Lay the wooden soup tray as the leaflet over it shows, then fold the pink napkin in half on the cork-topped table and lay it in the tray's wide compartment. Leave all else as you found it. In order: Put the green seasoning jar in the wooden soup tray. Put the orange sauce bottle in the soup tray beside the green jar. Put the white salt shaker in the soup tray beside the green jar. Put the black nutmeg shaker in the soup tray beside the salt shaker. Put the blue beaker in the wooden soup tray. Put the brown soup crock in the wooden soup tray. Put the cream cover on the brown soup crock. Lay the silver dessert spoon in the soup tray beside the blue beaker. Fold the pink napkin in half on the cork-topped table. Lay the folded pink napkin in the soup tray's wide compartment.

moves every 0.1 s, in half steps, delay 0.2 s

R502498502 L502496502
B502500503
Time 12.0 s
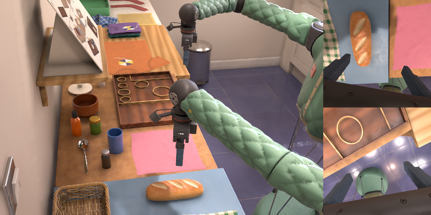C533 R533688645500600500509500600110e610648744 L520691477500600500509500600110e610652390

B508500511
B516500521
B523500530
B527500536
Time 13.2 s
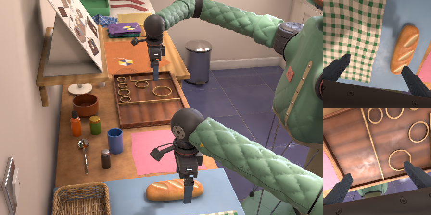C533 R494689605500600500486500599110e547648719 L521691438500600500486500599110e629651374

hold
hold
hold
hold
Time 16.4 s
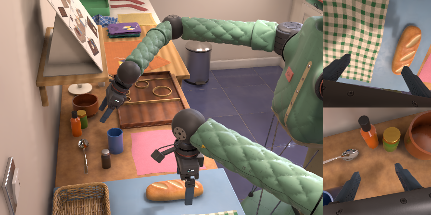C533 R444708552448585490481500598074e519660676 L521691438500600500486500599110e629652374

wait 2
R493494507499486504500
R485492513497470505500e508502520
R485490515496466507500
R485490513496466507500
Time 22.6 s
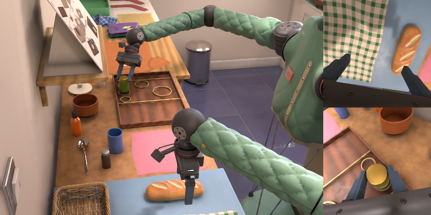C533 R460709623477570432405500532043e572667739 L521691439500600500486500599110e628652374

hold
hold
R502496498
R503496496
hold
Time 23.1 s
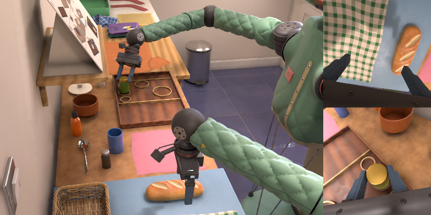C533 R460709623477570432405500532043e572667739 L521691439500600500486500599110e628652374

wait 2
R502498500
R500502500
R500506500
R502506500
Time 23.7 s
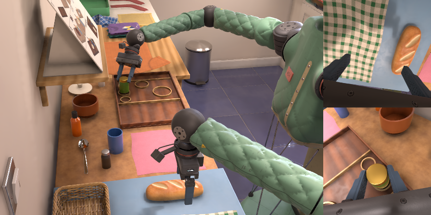C533 R460709623477570432405500532043e572668739 L521691439500600500486500599110e629652374

R502506500
R502506500e491500494
R502504500
R502504502
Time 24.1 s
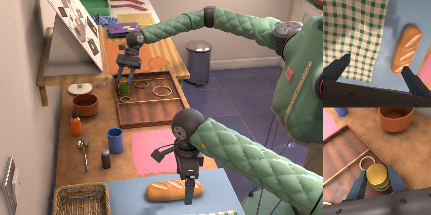C533 R459711623477570432405500532043e572668739 L521691439500600500486500599110e629652374

R502502500
hold
R502498500500500500510
R502498500500500500508
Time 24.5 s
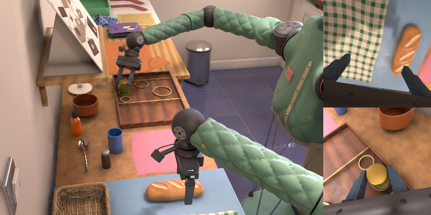C533 R459712623477570432405500532043e572668739 L521691439500600500486500599110e629652374

hold
hold
hold
hold
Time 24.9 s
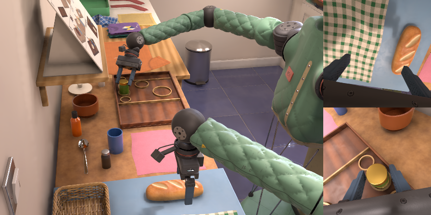C533 R459712623477570432405500532051e572668739 L521691439500600500486500599110e628652374

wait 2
R506484511
R510474520
R507474514
R498480498500504500500
R486486469500508500500
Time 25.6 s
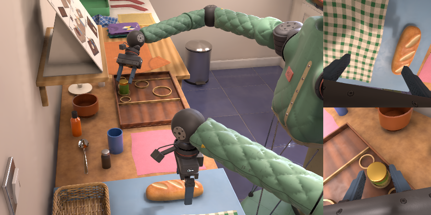C533 R460709626477570432405500532051e574667740 L521691439500600500486500599110e629652374

R477490442500512500500
R469492420500516500500
R463488409500520500503e426500444
R462482405500520502500e426494442
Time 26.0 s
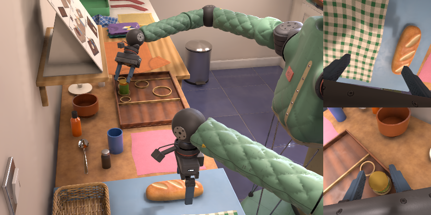C533 R456707617472570434408501539051e566667735 L521691439500600500486500599110e628652374

R462480405500520502507
R462482403500520500500
R460482404500520500504
R460484406500520502500e426500420
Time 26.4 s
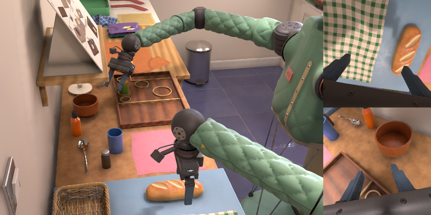C533 R447704596463570439415500552058e551666722 L521691439500600500486500599110e629652374

R462486407500520502503e429498416
R462482405500520502500e428494410
R465484409500520500500
R468486418500518500500
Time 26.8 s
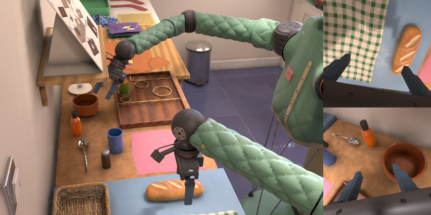C533 R438701574454569445424500565065e536664705 L521691438500600500486500599110e629652374

R471488429500516500500
R476500454500512502500
R481506472500506502500
R490506490
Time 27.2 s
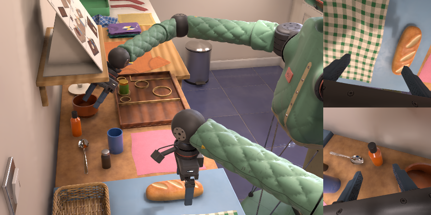C533 R430699556447570452433500574065e526665690 L521691438500600500486500599110e628652374

R498500498500502500500
R504498503
hold
hold
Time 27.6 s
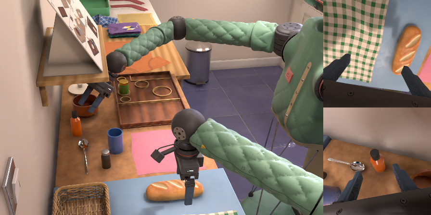C533 R428701554446570453434500575065e525665688 L521691439500600500486500599110e629652374

hold
R501498504
R501498506
hold
hold
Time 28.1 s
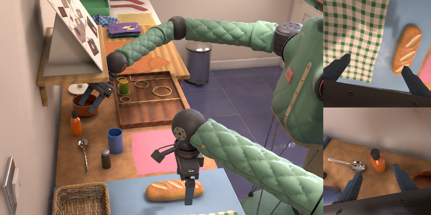C533 R428701554446570453434500575065e525665688 L521691438500600500486500599110e629652374

hold
R492512490
R480526480500500500496
R472536476e481520453
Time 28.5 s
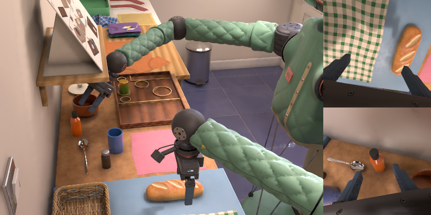C533 R427702553446569453434500575065e525666687 L521691438500600500486500599110e629652374

R468538475500500502487e481522451
R471536474e482524449
R474534476e483524452
R479526482e486520458
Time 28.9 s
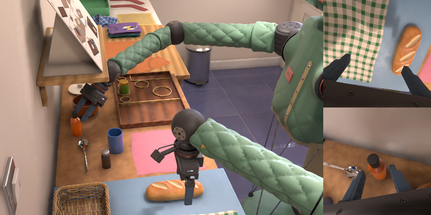C533 R421711547446569453434500575052e522670679 L521691438500600500486500599110e629652374

R488516489e488514467
R495506495
R500498500498500500497
R502496502
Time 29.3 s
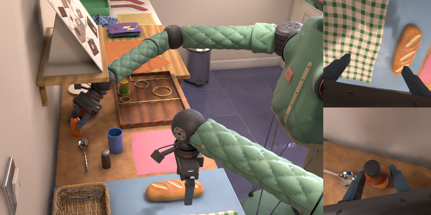C533 R417716544445569453434500575052e520672674 L521691438500600500486500599110e629652374

R502496502500500500500
R502496502500500500483
hold
hold
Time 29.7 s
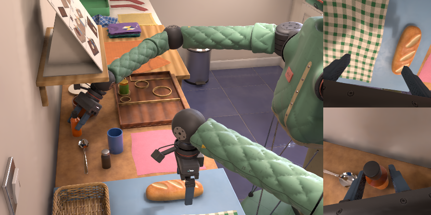C533 R417716544446569452434500575038e520672674 L521691438500600500486500599110e629652374

hold
R502498502500500500493
R502498502500500500504
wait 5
R504486503
R509474508
R523466519500496500500
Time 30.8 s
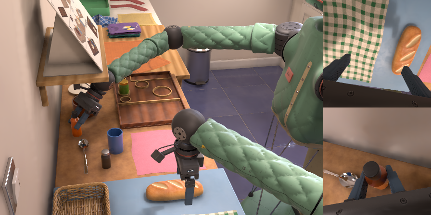C533 R417715544446569452434500575038e520672674 L521691438500600500486500599110e629652374

R536466534500492500500
R553470549500488500500
R565476562500484500500e531490567
R567478571500482500500e538488575
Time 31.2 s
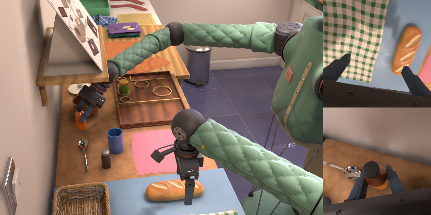C533 R424709551448570450430500572038e524669684 L521691438500600500486500599110e629652374

R567478575498482500500
R565482574498482500500
R564482578500480500500
R560486579500480500500
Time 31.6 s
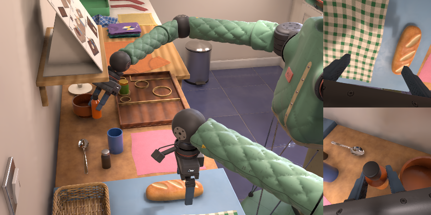C533 R439705567455569443421500562038e535667703 L521691438500600500486500599110e629652374

R556490585500480500500e554494566
R554492586500478500500
R552494588500478500500
R548504587498480498500
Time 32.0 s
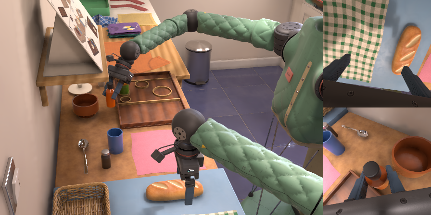C533 R451703584464569437413499549038e548665720 L521691438500600500486500599110e629652374

R542508584498482498500
R533514568500484500500
R525520550500486500500
R514524529500490500500
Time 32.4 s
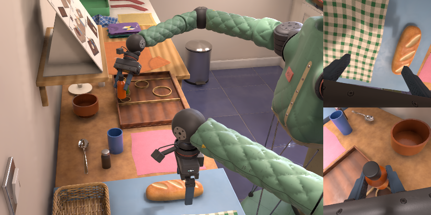C533 R460705602474569433407500537038e561667731 L521691439500600500486500599110e629652374

R507524514500494500500e498506498
R503512505e491504492
hold
hold
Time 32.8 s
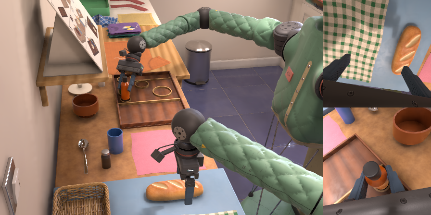C533 R462710606477569431405500532038e564668733 L521691439500600500486500599110e628652374

hold
hold
hold
R502496498
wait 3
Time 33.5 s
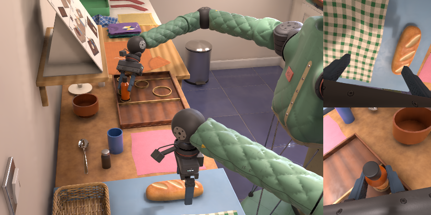C533 R462710605477569432405500532038e564668733 L521691439500600500486500599110e629652374

R502498500
R504502501
R504506503
R502506502
R502504500
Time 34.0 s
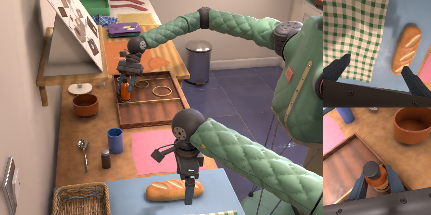C533 R462711606477569432405500532038e564668733 L521691439500600500486500599110e629652374

R502506500
R502506500
R502506500
hold
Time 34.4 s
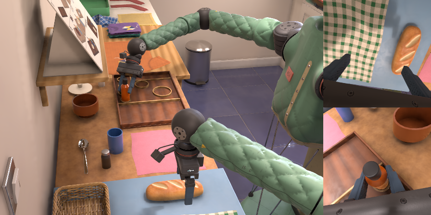C533 R462713605477569431405500532038e564669733 L521691439500600500486500599110e629652374

hold
R502498500500500500510
hold
hold
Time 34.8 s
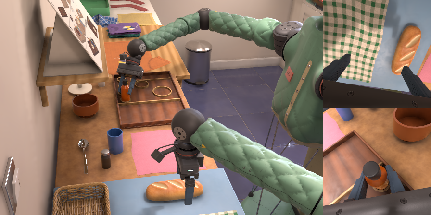C533 R462714605477569432405500532046e564670733 L521691439500600500486500599110e629652374

hold
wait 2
R507484514
R511472527
R514462533
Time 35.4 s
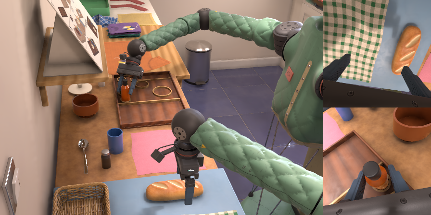C533 R462713606477569432405501532048e565669734 L521691439500600500486500599110e629652374

R513462535
R504470533
R491476533502500498500
R471480543509500498500e484486491
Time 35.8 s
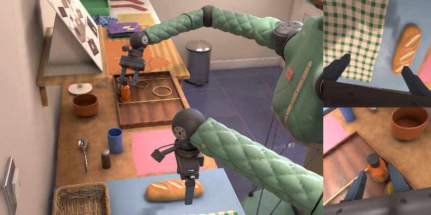C533 R464706614477569432405500532048e570667738 L521691439500600500486500599110e629652374

R452484556513500496503
R442486564517500495500
R438492573520500494509
R436498575522500494500
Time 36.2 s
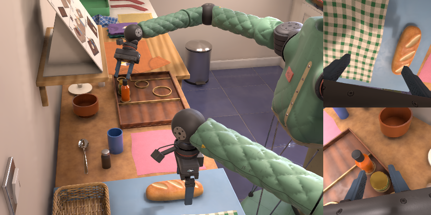C533 R455703625479576438405500532051e567664736 L521691439500600500486500599110e628652374

R434502574522500492505e456488467
R437506571522500494500
R444506566519500496500
R457510553515502495500
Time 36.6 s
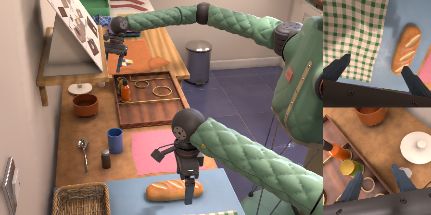C533 R440703642484585451405500532062e560661731 L521691439500600500486500599110e629652374

R466510538513502496500
R478512520511500498500
R491514506
R498508502
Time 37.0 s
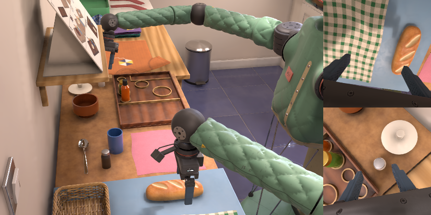C533 R432706650487590459405501532062e555661726 L521691439500600500486500599110e629652374

hold
R502496498
hold
R500500498
R500516490
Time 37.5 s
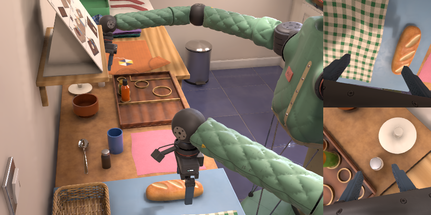C533 R431708651486590460405500532062e554661726 L521691439500600500486500599110e629652374

R498534481502500500488e480512480
R496546477e478516477
R495546476500502500484e480518478
R497538483
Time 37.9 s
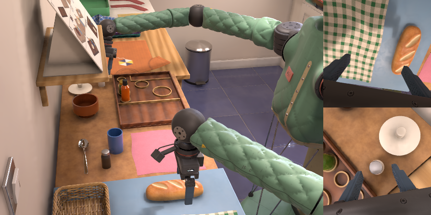C533 R430715647486591460405500532050e553663724 L521691439500600500486500599110e629652374

R498524489500500500483
R499510494
hold
hold
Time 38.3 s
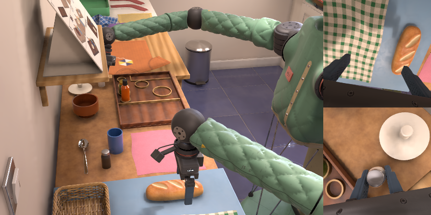C533 R429721645486591460406500533033e551665723 L521691439500600500486500599110e629652374

R502502498500500500494
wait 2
R505490497
R509474496
R524454493
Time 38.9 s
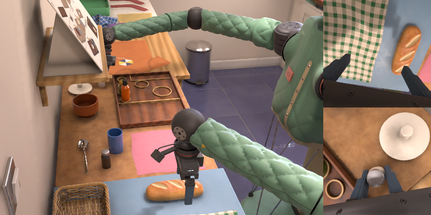C533 R430721644486591460406500533033e551665723 L521691439500600500486500599110e629652374

R543444488
R555452489
R566466489e526488524
R573484490e531494527
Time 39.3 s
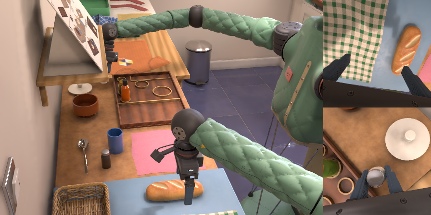C533 R436712642486591461406500533033e556662727 L521691439500600500486500599110e629652374

R575496491e530500524
R561510490e521502516
R547520491
R528526493
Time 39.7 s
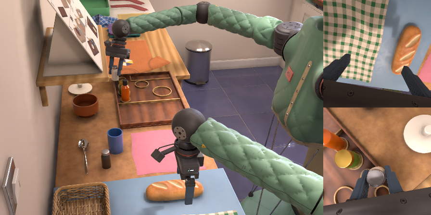C533 R451710640486591461406500533033e564660734 L521691439500600500486500599110e629652374

R513524498
R506516499
hold
hold
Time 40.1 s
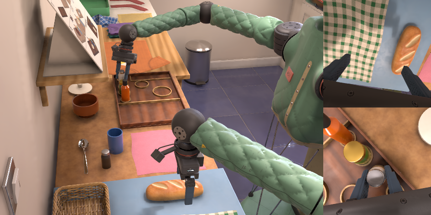C533 R456716639486591460405500533033e566662736 L521691439500600500486500599110e628652374

hold
R502498498
R502502498
R504504501
R502504500
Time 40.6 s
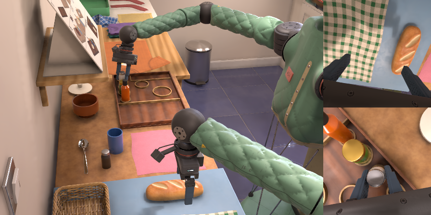C533 R456716639486591460405500533033e566662736 L521691439500600500486500599110e629652374

R502504500
R502506500
R502504500
hold
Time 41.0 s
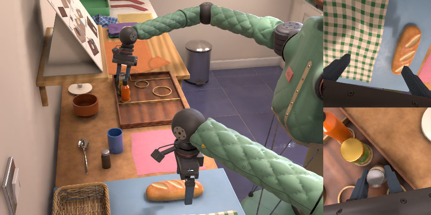C533 R456718639486591460405500533033e566663736 L521691439500600500486500599110e629652374

R502498500500500500510
hold
hold
hold
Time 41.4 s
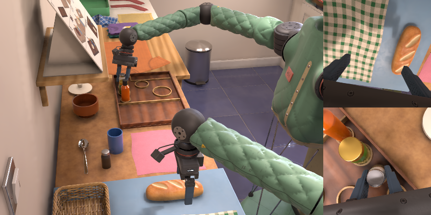C533 R456719639486591460405500533037e566663736 L521691439500600500486500599110e629652374

hold
hold
R504478509
R509458518
R510448520
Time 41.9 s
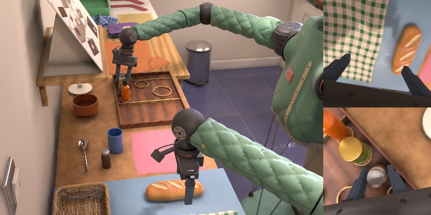C533 R456717639487591460405500533043e567662736 L521691439500600500486500599110e629652374

R509448516
R507456504
R506462483
R504456452500504500500e469486480
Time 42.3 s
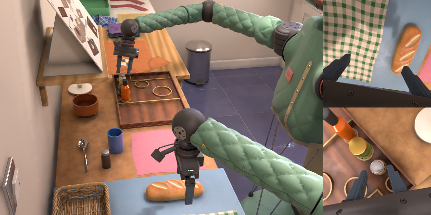C533 R458707642486591460405500533043e569660738 L521691439500600500486500599110e629652374

R504448427500508500500
R508450410500508500500
R508458402500508500500
R505468395500510500500e437490449
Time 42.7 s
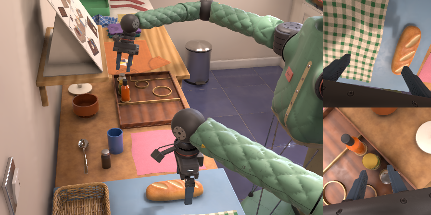C533 R459697628485591461407500537043e563657733 L521691439500600500486500599110e628652374

R503474393500510502500
R505482393500510502500
R505488393500510500503
R503494394500510500500e436496432
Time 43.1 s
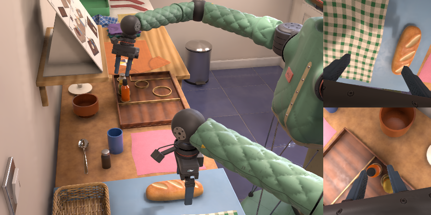C533 R459692604481591462410500544043e550655722 L521691439500600500486500599110e628652374

R503498394498510500503e437492428
R503500393498510500500
R500502396500510500503
R501500392500510502500
